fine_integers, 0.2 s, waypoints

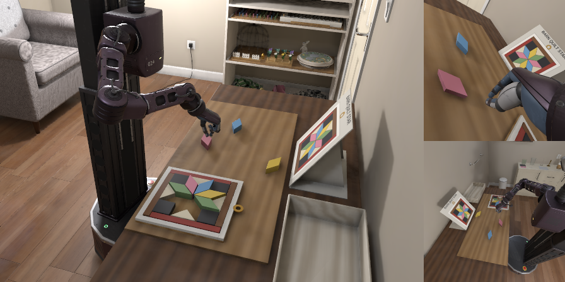R 411 -95 106, 0 1 -100, 76 64 0, 0, tips 13 29 104, 14 43 105, 6 37 62, -8 33 56, -18 33 50. Base. Camera 923 -1150 824, -36 76 -54, 89 45 3
41110,-9494,10577,-13245,-28476,-79,0,1269,2915,10431,1398,4308,10525,550,3674,6245,-806,3331,5557,-1825,3299,5042,0,0,0

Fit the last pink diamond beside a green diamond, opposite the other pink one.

40398,-8540,10462,-13396,-27836,1252,2787,1269,915,10431,1298,6908,10526,544,3708,6202,-805,3331,5566,-1816,3300,5051,1,0,-1
